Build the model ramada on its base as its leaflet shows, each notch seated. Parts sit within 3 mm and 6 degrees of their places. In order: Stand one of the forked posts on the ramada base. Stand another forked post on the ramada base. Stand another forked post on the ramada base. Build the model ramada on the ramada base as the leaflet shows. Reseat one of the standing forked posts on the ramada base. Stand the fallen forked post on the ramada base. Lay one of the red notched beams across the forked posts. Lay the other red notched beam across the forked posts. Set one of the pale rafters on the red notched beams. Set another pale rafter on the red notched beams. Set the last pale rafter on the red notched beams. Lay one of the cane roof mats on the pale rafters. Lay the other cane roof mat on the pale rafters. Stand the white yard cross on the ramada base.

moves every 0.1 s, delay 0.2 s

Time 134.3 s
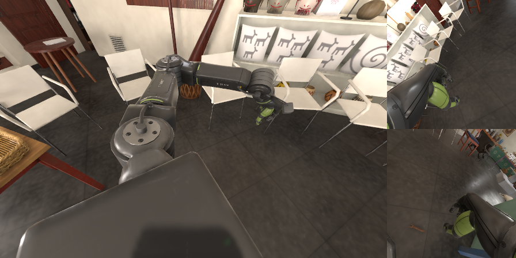C550 R590711178500600500600500509018t515523624i515571626m506543574r490540566l479540559e544608129 L577602346500600500408500461025t514481624i516426625m506456574r490460566l478461560e482556361 E562550

R500524500e499523503 L500524500e500522500
R500522500e499522502 L499522499e500521500
R499520500e500520500 L500519499e500520500
R499518500e500520499 L500518500e500520500
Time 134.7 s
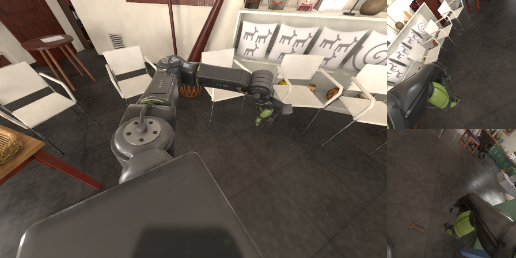C550 R590713178500600500600500509018t515523624i515571626m506543574r490540566l479540559e543609130 L577603346500600500408500461025t514481624i516426625m506456574r490460566l478461560e482556361 E562550

R500520500e500521500 L500520500e500520500
R500521499e500521501 L499521500e500521500
R500519500e500520500 L500519500e500520500
R500518500e500520500 L500519500e500520500
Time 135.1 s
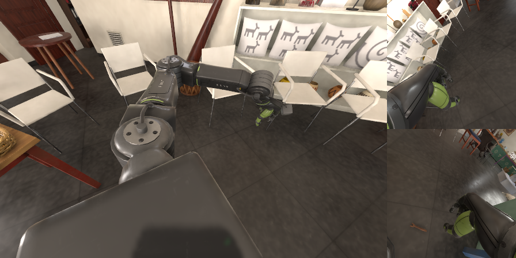C550 R590713178500600500600500509018t515523624i515571626m506543574r490540566l479540559e543609130 L577603346500600500408500461025t514481624i516426625m506456574r490460566l478461560e482556361 E562550

R500519500e500520500 L500518500e500520500
R500520500e500521501 L500520500e500520500
R500519500e500520500 L500519500e500519500
R500519500e501520500 L500519500e500520500
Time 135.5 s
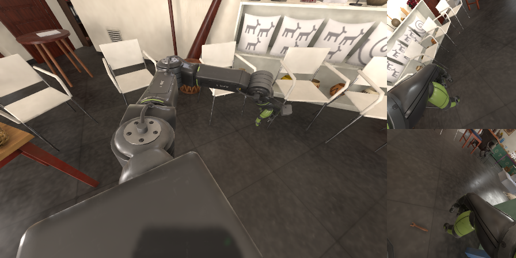C550 R590713178500600500600500509018t515523624i515571626m506543574r490540566l479540559e543609130 L577603346500600500408500461025t514481624i516426625m506456574r490460566l478461560e482556361 E562550

R500518500e501519499 L500518500e500520500
R500518500e500519499 L500518500e500519500
R500521499e500521501 L500521500e500520500
R500521500e500521501 L500521500e500520500
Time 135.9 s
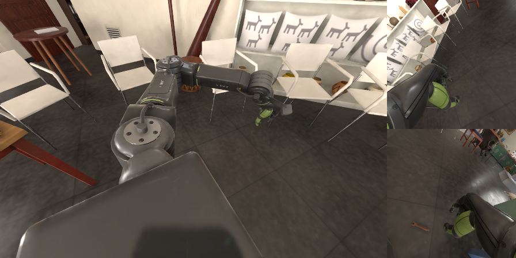C550 R590713178500600500600500509018t515523624i515571626m506543574r490540566l479540559e544610130 L577603346500600500408500461025t514481624i516426625m506456574r490460566l478461560e482557361 E562550

R500519501e500520500 L500519500e500520500
R500518500e500520499 L500518500e500520500
R500520499e500521500 L500520500e500521500
R500520500e500521500 L501521500e500521500
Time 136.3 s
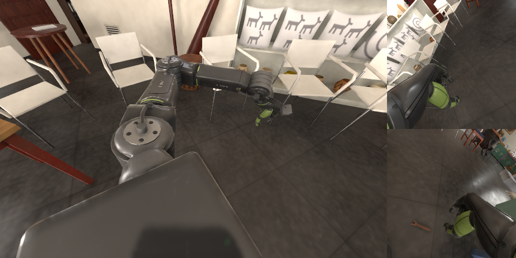C550 R590713179500600500600500509018t515523624i515571626m506543574r490540566l479540559e543609131 L577603346500600500408500461025t514481624i516426625m506456574r490460566l478461560e482556361 E562550

R500521501e500521501 L501521500e501521500
R501520500e500520501 L500520500e500520500
R501519500e500519500 L500519500e500519500
R500517500e500519499 L500518500e500519500
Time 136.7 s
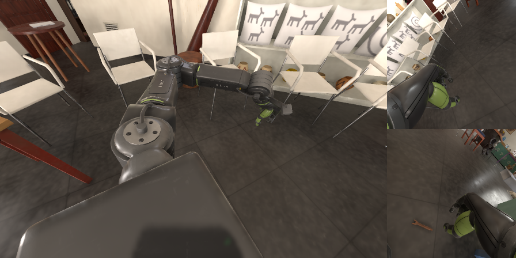C550 R590713178500600500600500509018t515523624i515571626m506543574r490540566l479540559e543609131 L577603346500600500408500461025t514481624i516426626m506456574r490460566l478461560e482556361 E562550

R500519500e500520500 L500519500e500520500
R500519500e500520500 L500519500e500520500
R500519500e500520500 L501519500e500520500
R500519500e500520500 L501519500e501520500
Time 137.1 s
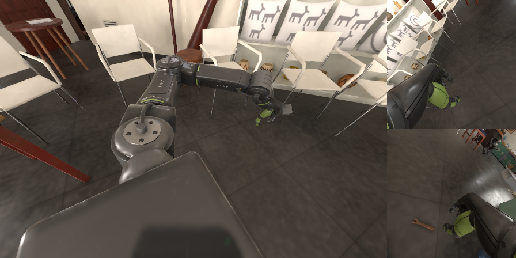C550 R590713178500600500600500509018t515523624i515571626m506543574r490540566l479540559e543609131 L577603346500600500408500461025t514481624i516426625m506456574r490460566l478461560e482556361 E562550

R500520500e501520500 L500520500e500520500
R500521500e500521500 L500521500e500520500
R500521499e500521500 L500521500e500521500
R500520500e500520500 L501520500e500521500
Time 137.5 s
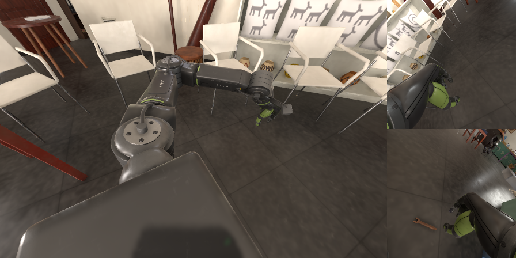C550 R590713179500600500600500509018t515523624i515571626m506543574r490540566l479540559e544609131 L577603346500600500408500461025t514481624i516426625m506456574r490460566l478461560e482556361 E562550

R501518500e500519500 L501518500e500519500
R501518500e500519500 L500519500e500519500
R500519500e500520500 L500519500e500519500
R499520500e500520500 L500520500e500520500
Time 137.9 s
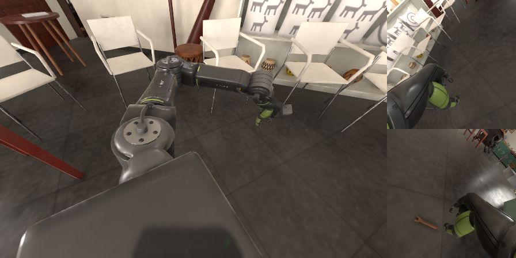C550 R591713178500600500600500509018t515523624i515571626m506543574r490540566l479540559e544609131 L577603346500600500408500461025t514481624i516426625m506456574r490460566l478461560e482556361 E562550

R500518500e501519499 L501518500e500520500
R500515500e501517497 L501515500e500519500
R500511500e501514497 L501511500e500515500
R500508500e501510499 L500508500e500510500
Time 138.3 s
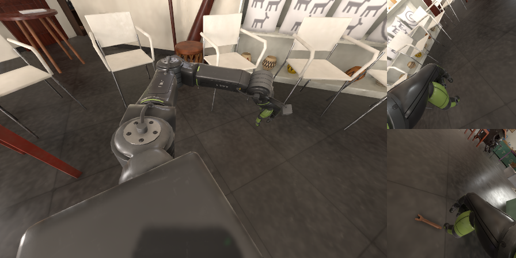C550 R590713178500600500600500509018t515523624i515571626m506543574r490540566l479540559e544608130 L577603346500600500408500461025t514481624i516426625m506456574r490460566l478461560e482556361 E562550

R501505500e501506500 L500505501e500505500
hold
L501501500
hold
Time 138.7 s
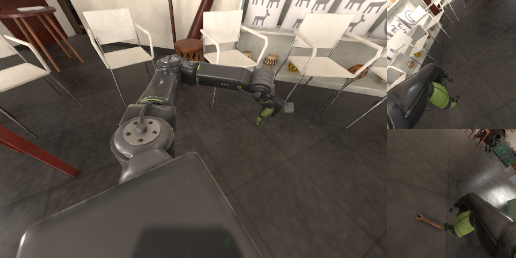C550 R590711178500600500600500509018t515523624i515571626m506543574r490540566l479540559e544607129 L577601346500600500408500461025t514481624i516426625m506456574r490460566l478461560e482555361 E562550

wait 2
R500501500
R500506500e500506501 L500506500e500506500
R500513500e500514500 L500514500e500514500
R500519500e500520500 L500519501e500520500
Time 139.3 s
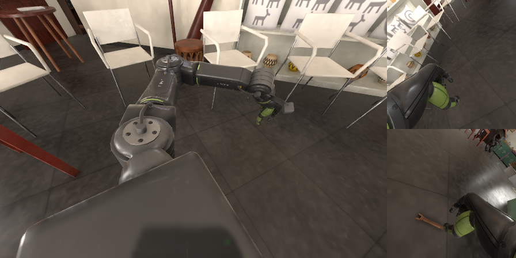C550 R590711178500600500600500509018t515523624i515571626m506543574r490540566l479540559e544608129 L577601346500600500408500461025t514481624i516426625m506456574r490460566l478461560e482555361 E562550

R500519500e500521500 L501519501e500521500
R500515500e500517500 L501516500e500517500
R500508500e500509500 L500508500
Re501503500
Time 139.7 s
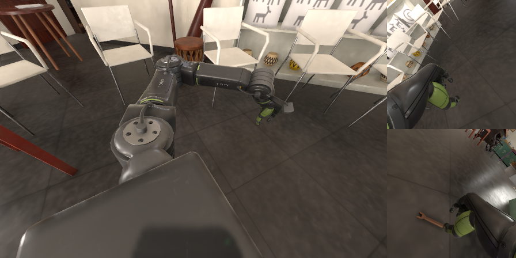C550 R590711178500600500600500509018t515523624i515571626m506543574r490540566l479540559e544608130 L577602346500600500408500461025t514481624i516426625m506456574r490460566l478461560e482556361 E562550

L501500500
hold
hold
R501509500t500502500i500497500
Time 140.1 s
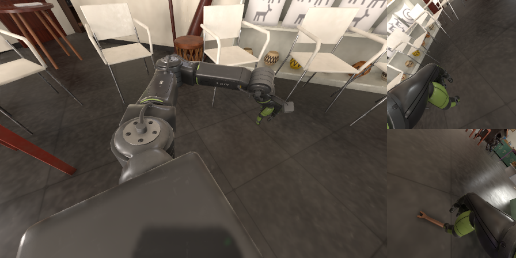C550 R590711178500600500600500509018t515523624i515571626m506543574r490540566l479540559e544607129 L577601346500600500408500461025t514481624i516426626m506456574r490460566l478461560e482556361 E562550

R502518499500499500500t500503500i500495499
R503528499500498499500i500498500
R503534498499497499500t500504499i500495499r500500499
R501530499t500499500i500501500r499500500
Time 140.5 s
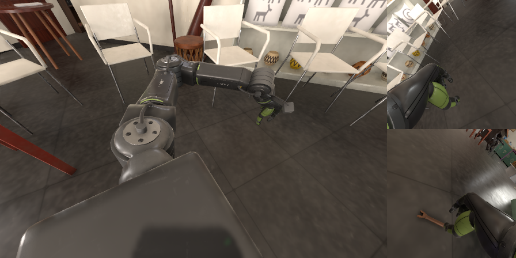C550 R591715178500600500600500510016t515525624i516568625m506543574r490540566l479540559e543610132 L577601346500600500408500461025t514481624i516426625m506456574r490460566l478461560e482556361 E562550

R501522499500499500500t500499500r500500501
R501514499500499500500r500500501
R500507500i499501500
R500502500
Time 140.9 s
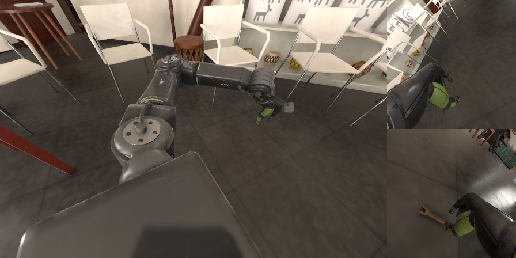C550 R592728177501600500599499513014t515526624i516567625m506543574r490540566l479540559e541618141 L577601346500600500408500461025t514481624i516426625m506456574r490460566l478461560e482556361 E562550

R500501500
R500500500e504498500
hold
hold
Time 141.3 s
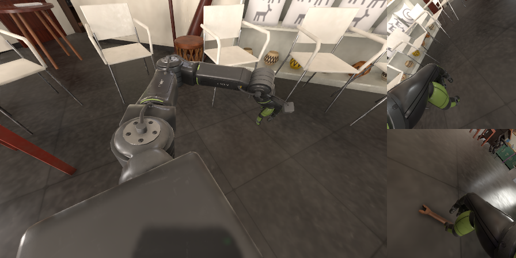C550 R592730177501600500599500513015t515526624i515568625m506543574r490540566l479540559e540619143 L577601346500600500408500461025t514481624i516426625m506456574r490460566l478461560e482556361 E562550

hold
hold
hold
R500505500500499500500
R500509500500498501500
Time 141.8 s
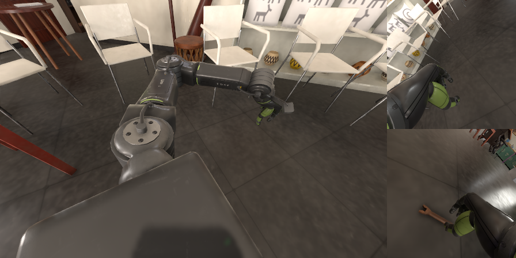C550 R592730177501600500599499513015t515526624i515568625m506543574r490540566l479540559e542619143 L577602346500600500408500461025t514481624i516426625m506456574r490460566l478461560e482556361 E562550

R501511500
R501512501501499500500
R500513501501499500500
R500513500500499500500
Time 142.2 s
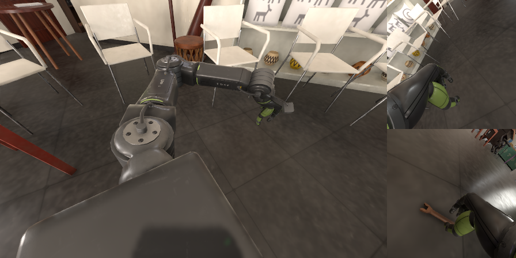C550 R592733177500600500599500515015t515526624i515568625m506543574r490540566l479540559e542621146 L577602346500600500408500461025t514481624i516426625m506456574r490460566l478461560e482556361 E562550

R500510500
R499507500
R500505500
R500504500
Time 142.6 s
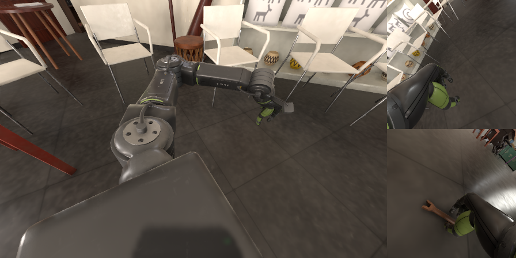C550 R592739177500600500599500517015t515526624i515568625m506543574r490540566l479540559e541624152 L577602346500600500408500461025t514481624i516426625m506456574r490460566l478461560e482556361 E562550

R500503500
R500502500
hold
hold
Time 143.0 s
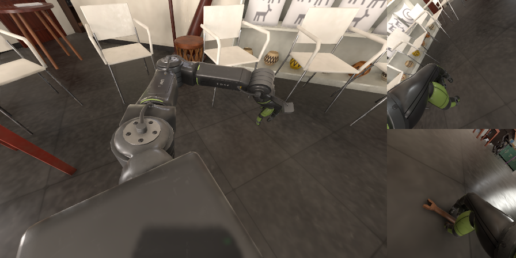C550 R592741177500600500599500516015t515526624i515568625m506543574r490540566l479540559e542625155 L577602346500600500408500461025t514481624i516426625m506456574r490460566l478461560e482556361 E562550

hold
R500501500
R500502500i500501501
Ri500501501
R499502500t500501500
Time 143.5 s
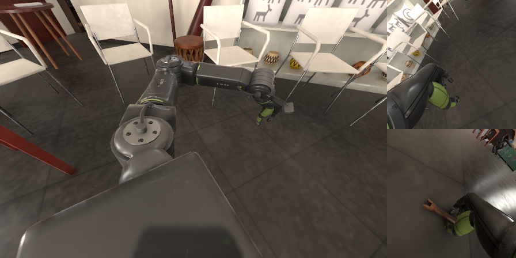C550 R592741177500600500599499516014t515526624i515567625m506543574r490540566l479540559e542625155 L578602346500600500408500461025t514481624i516426625m506456574r490460566l478461560e483556361 E562550

Rt500500501
hold
hold
Ri500503500
Rt500506500i500496500
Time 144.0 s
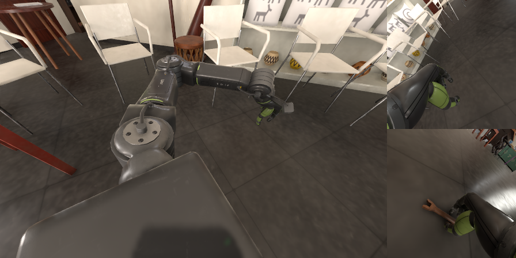C550 R593741177501600501599499516013t515526624i515566625m506543574r490540566l479540559e543625155 L578602346500600500408500461025t514481624i516426625m506456574r490460566l478461560e483556361 E562550

R498501500
R499500500
R499500500t500507500i501494500
Rt500505500i501493500
